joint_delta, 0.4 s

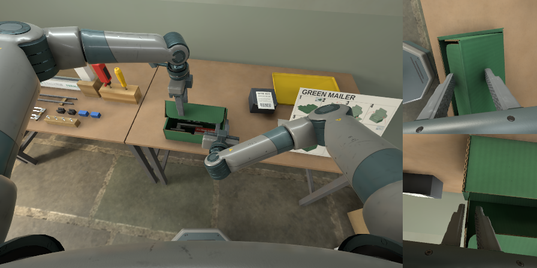R joints 61 20 -116 113 -13 -106 119, 605 -93 110, 93 -16 -34, 19 98 3, 20. L joints 87 22 -102 91 84 -75 -28, 640 74 171, 5 -1 -100, 99 -15 5, 59. Torso joints 804. Base. Head 0 56. Camera 127 0 737, 55 0 -83, 0 -100 0

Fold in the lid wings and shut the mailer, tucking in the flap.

R460572523628427435439500 L494517484557426532560499 T501 B500500500 E500499
